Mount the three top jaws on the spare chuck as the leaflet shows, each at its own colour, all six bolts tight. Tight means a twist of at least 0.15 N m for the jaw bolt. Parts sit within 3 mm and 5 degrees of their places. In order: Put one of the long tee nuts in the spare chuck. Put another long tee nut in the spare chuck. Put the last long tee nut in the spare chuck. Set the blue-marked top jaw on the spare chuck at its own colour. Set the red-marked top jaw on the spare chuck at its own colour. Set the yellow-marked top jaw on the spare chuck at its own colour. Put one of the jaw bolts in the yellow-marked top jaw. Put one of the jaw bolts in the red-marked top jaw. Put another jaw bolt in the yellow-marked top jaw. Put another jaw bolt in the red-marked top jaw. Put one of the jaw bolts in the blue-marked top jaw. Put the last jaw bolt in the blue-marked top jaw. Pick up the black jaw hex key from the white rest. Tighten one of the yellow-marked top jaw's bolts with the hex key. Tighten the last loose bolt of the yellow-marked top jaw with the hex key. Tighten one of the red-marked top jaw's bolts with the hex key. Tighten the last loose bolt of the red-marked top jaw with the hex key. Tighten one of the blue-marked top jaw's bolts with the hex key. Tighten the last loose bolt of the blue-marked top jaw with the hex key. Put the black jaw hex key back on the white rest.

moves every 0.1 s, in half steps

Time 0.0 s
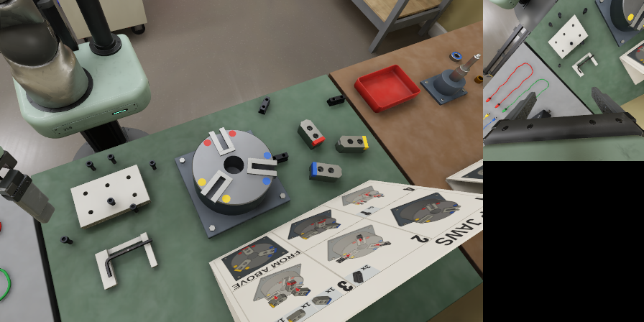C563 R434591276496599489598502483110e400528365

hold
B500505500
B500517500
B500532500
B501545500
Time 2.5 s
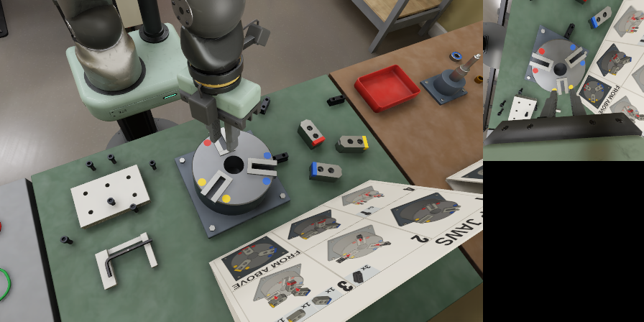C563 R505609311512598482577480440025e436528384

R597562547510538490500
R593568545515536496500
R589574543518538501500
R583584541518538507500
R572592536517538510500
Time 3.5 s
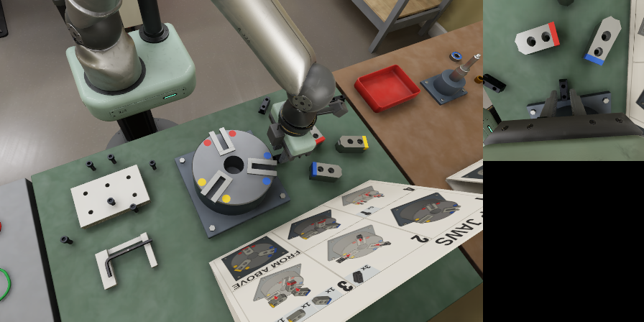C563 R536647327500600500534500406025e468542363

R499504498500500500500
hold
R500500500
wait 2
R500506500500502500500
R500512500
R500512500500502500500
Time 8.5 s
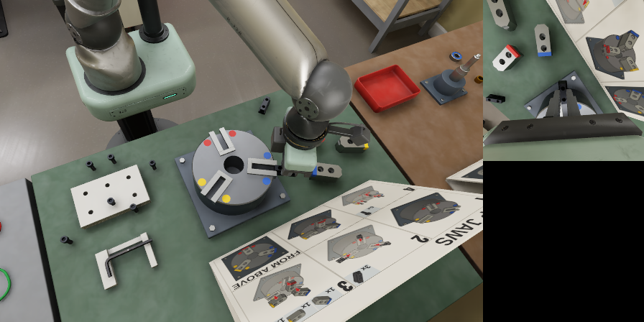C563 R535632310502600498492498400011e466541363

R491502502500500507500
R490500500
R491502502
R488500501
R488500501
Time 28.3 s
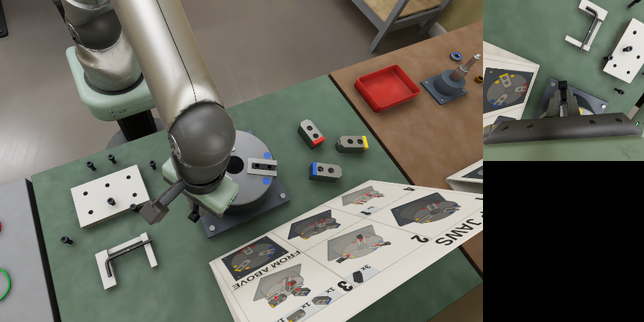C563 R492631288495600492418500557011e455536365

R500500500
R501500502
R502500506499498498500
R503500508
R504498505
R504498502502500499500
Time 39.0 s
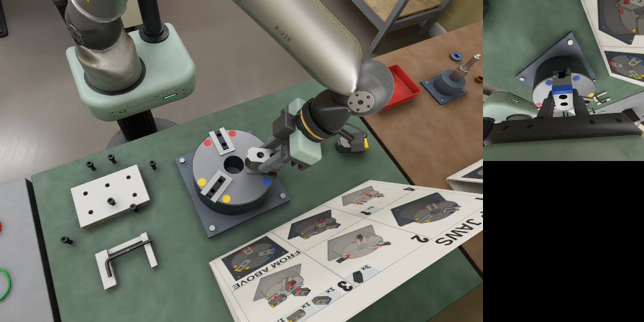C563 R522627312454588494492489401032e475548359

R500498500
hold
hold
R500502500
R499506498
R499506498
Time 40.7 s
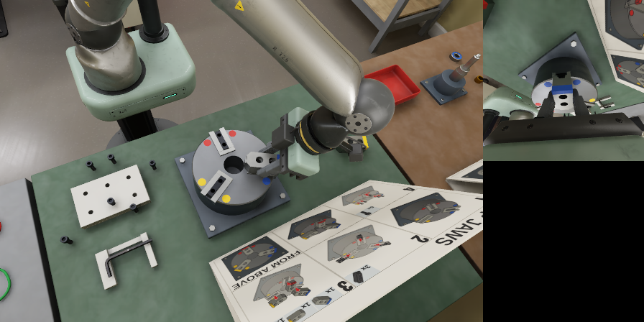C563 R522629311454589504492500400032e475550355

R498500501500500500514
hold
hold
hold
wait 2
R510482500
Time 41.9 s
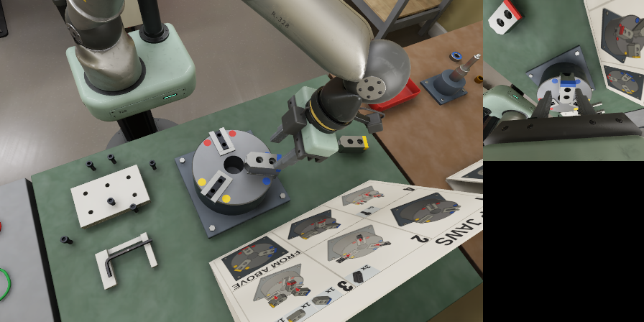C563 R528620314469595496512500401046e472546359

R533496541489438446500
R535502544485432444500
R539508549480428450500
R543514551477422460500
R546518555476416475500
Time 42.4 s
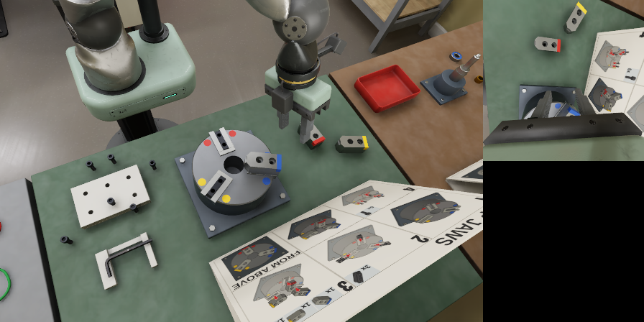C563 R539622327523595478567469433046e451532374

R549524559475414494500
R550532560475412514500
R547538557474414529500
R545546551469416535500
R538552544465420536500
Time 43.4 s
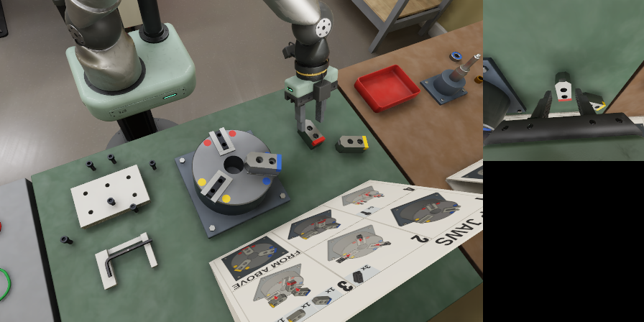C563 R555645346522590463586500551046e468539371

R502506499500498500500
hold
hold
R504510495500502500500
R508522487
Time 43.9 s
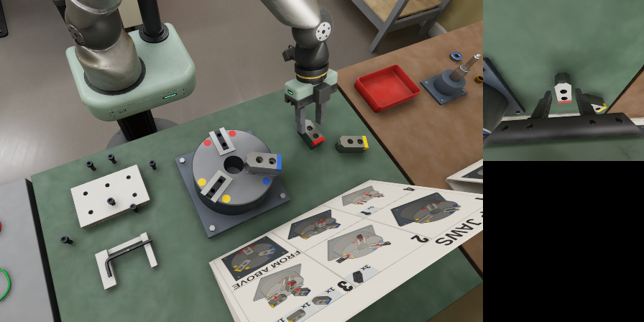C563 R556646345522590463586500550046e469540371

R509530486
R504526489
R502516493
R502508496
R502504499
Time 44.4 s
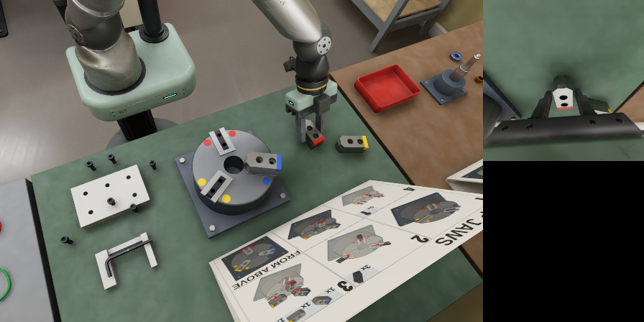C563 R557651342522590463586500550046e473543369

hold
hold
R500500500500500500460
R500500500500500500460
R500500500500500500469
hold
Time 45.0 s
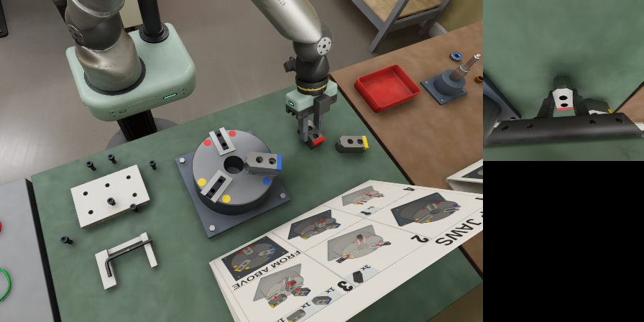C563 R557651342522590463586500550032e473543368

hold
hold
R500482500502504499500
R497466500506510495500
R494452499518530487500
R488444497529552479500
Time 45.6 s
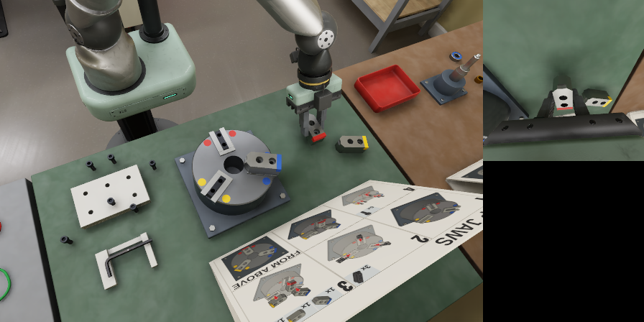C563 R556644342522592468593489534032e469541369

R480436493537568473500
R468434491542578469500
R457440489541584467500
R448446487535586467500
R440454483530588470500
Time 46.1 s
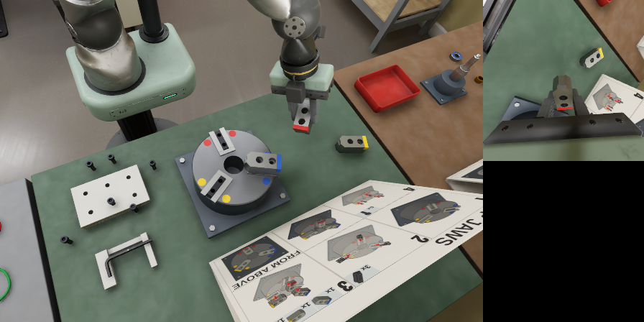C563 R545628339532593481580463453032e452532374

R436462481528588474500
R434468482528588477500
R431472481530588483500
R430476480534586492500
R430482480540584500500
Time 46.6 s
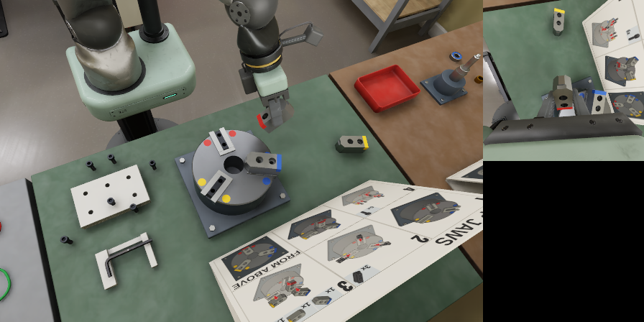C563 R526621334530594482510478403032e439528386

R433488480547582510500
R436490481552580519500
R438496481553578528500
R440498483554574532500
R442504483551570539500
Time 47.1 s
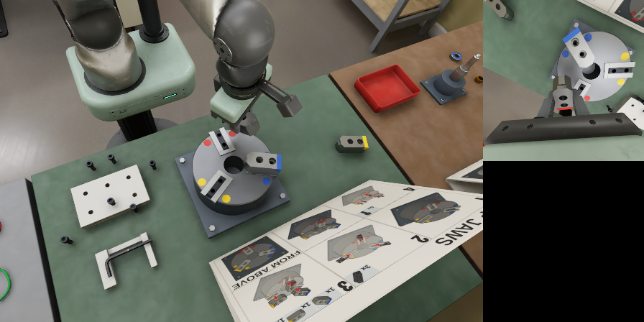C563 R511620329507599512445514418032e442529377

R445508483549566543500
R458516487539556539500
R472522489525542531500
R487526492514522519500
R497526492508508507500
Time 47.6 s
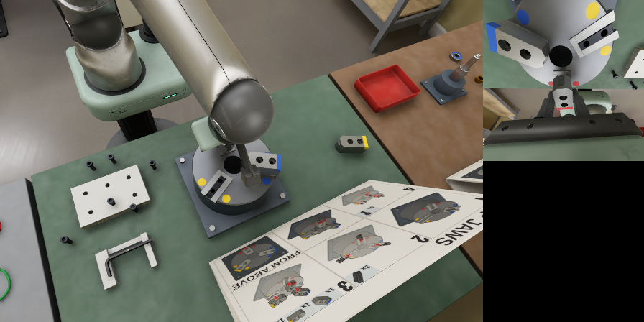C563 R501626326490590543410511457032e450536362

R501514494
hold
R500498500
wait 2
R500502500
R500506500
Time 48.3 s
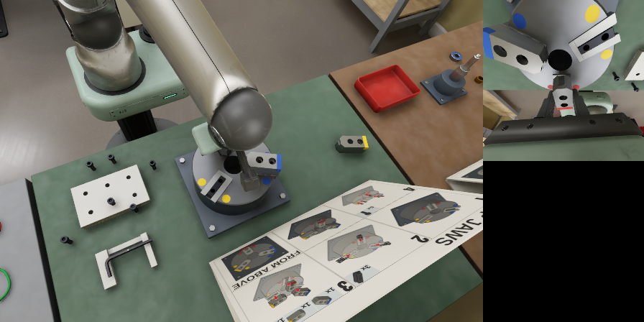C563 R501627325491590543410511457032e451536360

R500506500
hold
R501498502
R505498504498500501500
R505498504496500508500
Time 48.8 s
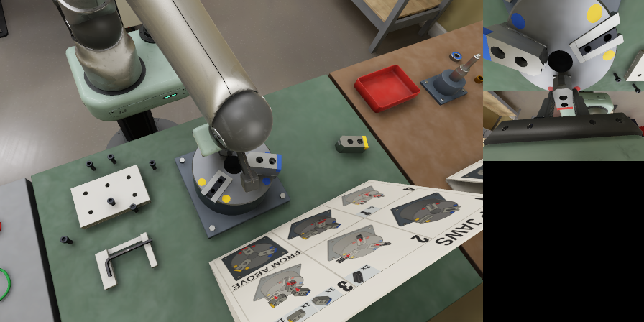C563 R501628326490590543410510457032e451537360

R504500502494500512500
R503500500494500512500
R502500499497500510500
R500500500498500504500
hold
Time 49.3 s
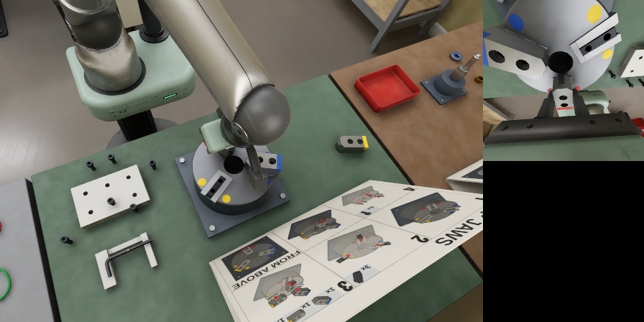C563 R502629326481590539410500457032e454537360

R498498501500500500500
hold
hold
hold
R500500500500500500514
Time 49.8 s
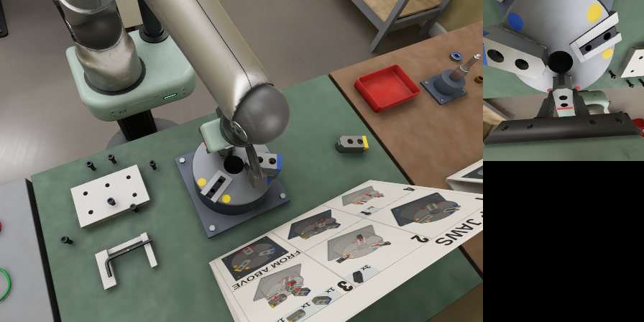C563 R502629326481590539410500457032e454537360

hold
hold
hold
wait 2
R504482492
R508464484
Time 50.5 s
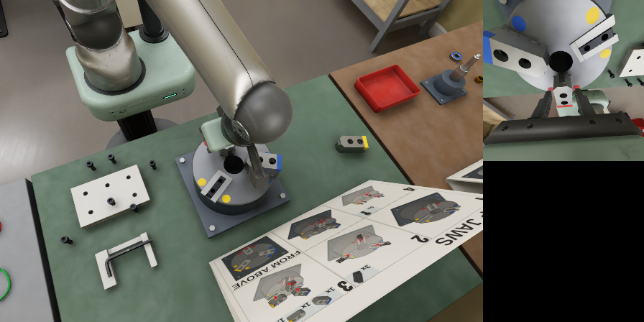C563 R502626325481590539410500457046e454537360

R514458485496496495500
R520460490492492489500
R538468501479486476500
R560478510466480461500
R582488516450472450500
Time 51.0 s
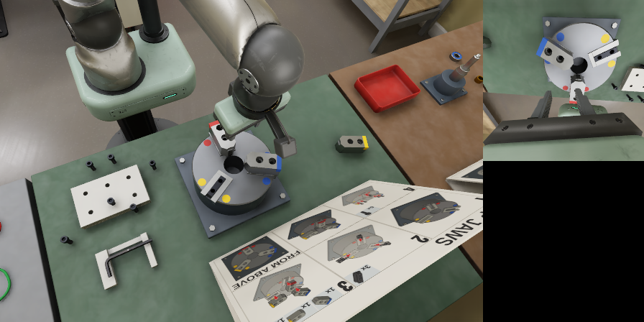C563 R511618324496597523416509447046e449533368

R598498517439466445500
R608504522440462453500
R617510523445460463500
R621518522460458477500
R620524523476456491500
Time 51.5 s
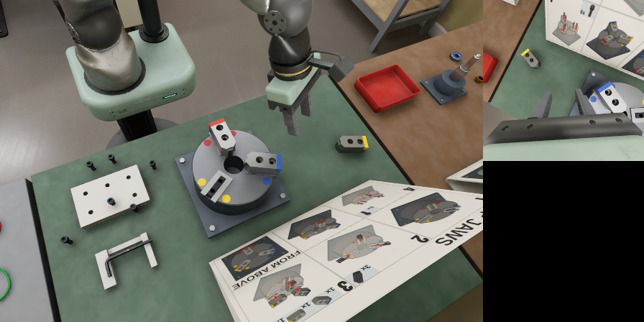C563 R544620330535592481448502414046e447530379

R618534522493454500500
R617542523505452504500
R610552520507450500500
R599562519505452494500
R574568512499460488500
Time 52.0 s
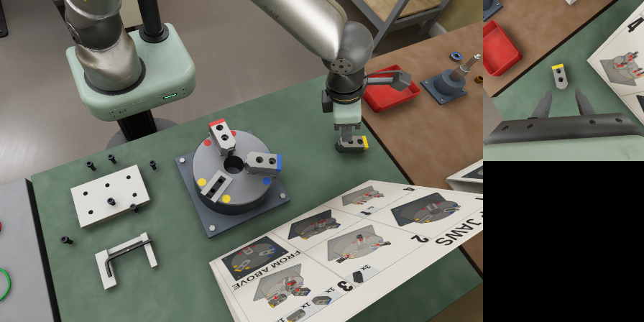C563 R573634336541591499490503401046e468543361

R550570507495468486500
R529556506494480489500
R518540501498492494500
R508520501
R502508499499500498500
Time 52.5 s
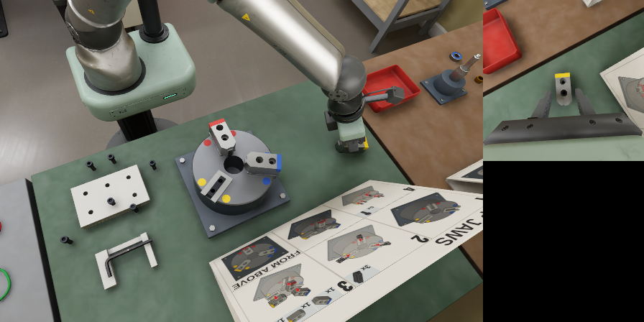C563 R580645337546589502503501400046e474550354

hold
hold
R507512500
R516524501
R518530501
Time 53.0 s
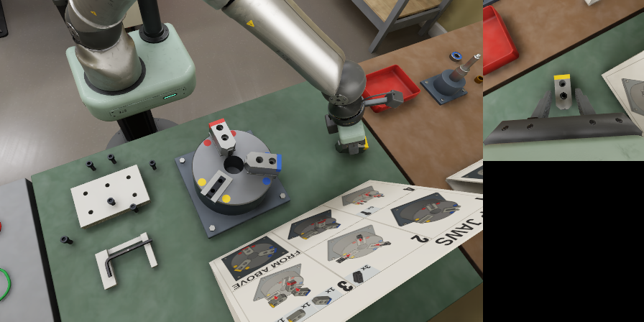C563 R582648337547588501503500400046e476552353

R514526502
R509516498
R504508499
hold
hold
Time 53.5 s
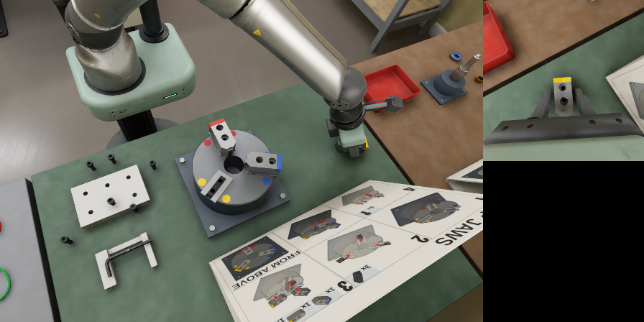C563 R583651337547588501503500400046e479554353

R500500500500500500460
R500500500500500500460
R500500500500500500469
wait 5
R500482500501502502500
R496460498502508503500
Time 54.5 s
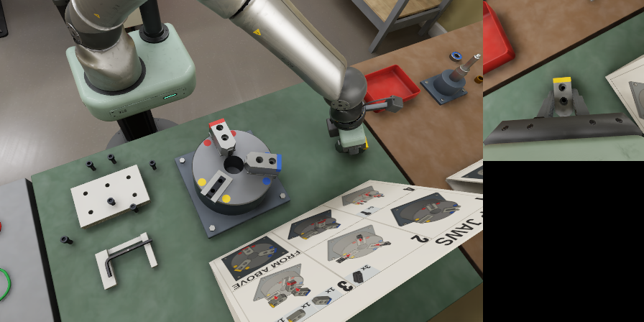C563 R583650337546589501502501400032e479554353

R489434496503524508500
R477418490506542511500
R456408481506556511500
R433406470506566505500
R415416463508570497500
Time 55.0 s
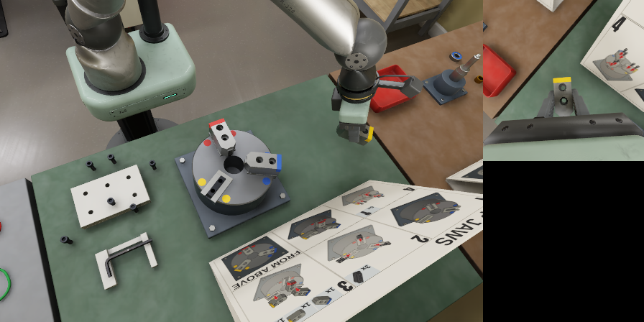C563 R574629333537592488461504408032e472543367

R404432454507568490500
R396448450510566487500
R391458451515566486500
R387468449516568491500
R387476449516568498500
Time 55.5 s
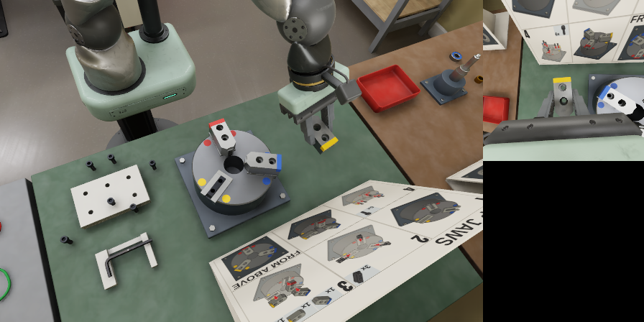C563 R545616319534591475415519452032e452532378

R389484448515568506500
R388492446512570516500
R386502448508574527500
R390510450502574536500
R401520454491570539500
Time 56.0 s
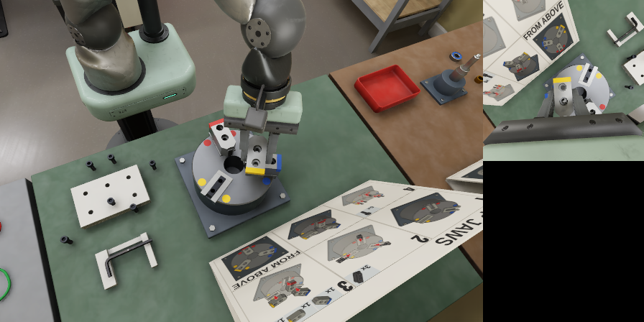C563 R514615305498596471402504519032e450531378

R416530460485562536500
R442536473485546526500
R468540484488532517500
R488536497493518510500
R498528504
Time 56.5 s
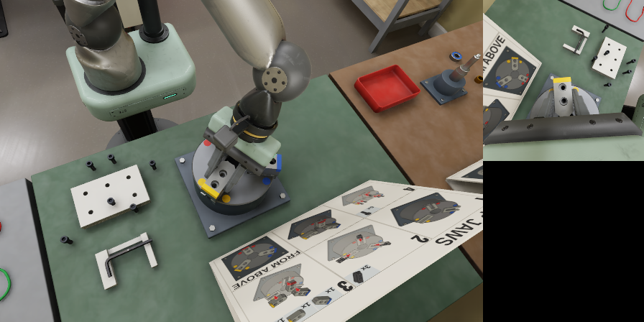C563 R500625299466588468418488556032e460535374

R501514504
R501504502
hold
hold
R500500500497500500500
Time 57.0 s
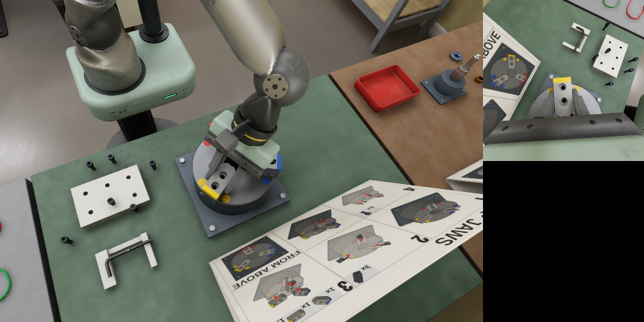C563 R500627299466588468418488556032e461536373

R500504500
R500504500
R500502500
R497500502
R495498504497500500500
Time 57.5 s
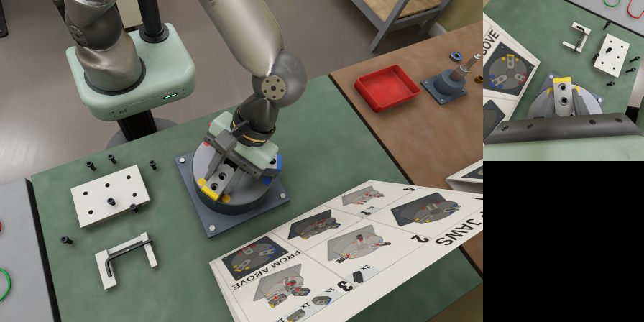C563 R500628299466588467418489556032e461536374

R495498504495500494500
R498498504492500489500
R498498501492500489500
R498500501494500492500
R500500500496500495500
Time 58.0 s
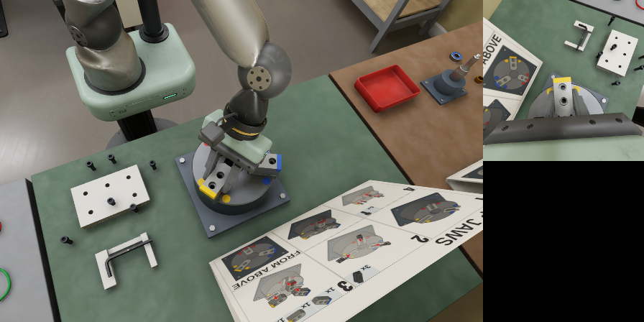C563 R499629300473588461417500556032e457533376

hold
R502498499
hold
hold
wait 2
R500500500500500500514
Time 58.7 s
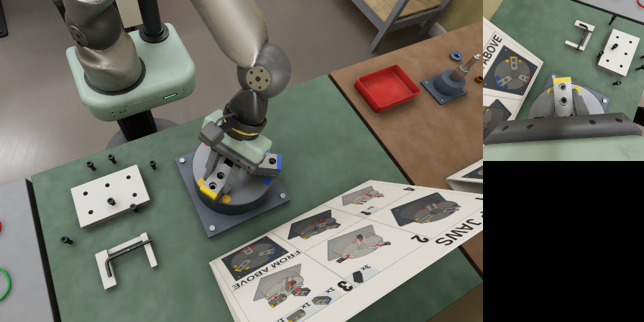C563 R500629300474588461417500556032e457533376

hold
hold
hold
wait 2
R504484509
R509466516
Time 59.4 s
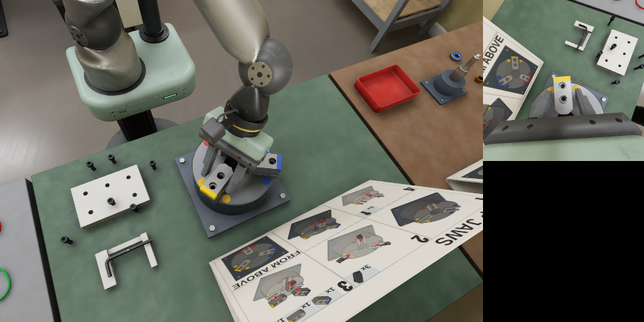C563 R500626301474588461417500556046e456533377

R506460515502500499500
R497464510505498494476
R474472499507494480500
R447484489511490467500
R418498484508484457500
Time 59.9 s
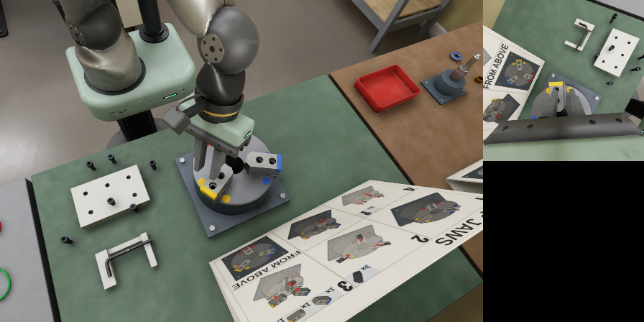C563 R493619301493594466415512552022e444529382

R400510480504482455500
R390520477501486472500
R392536476504488495500
R402554478518490514500
R414566482535490524500
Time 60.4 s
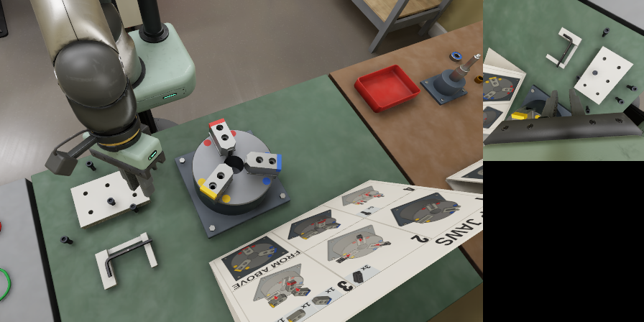C563 R464629295507597476411517543022e432527385

R444572485542492519500
R467570492537494510500
R485556496524496505500
R494538499511498502500
R498518501
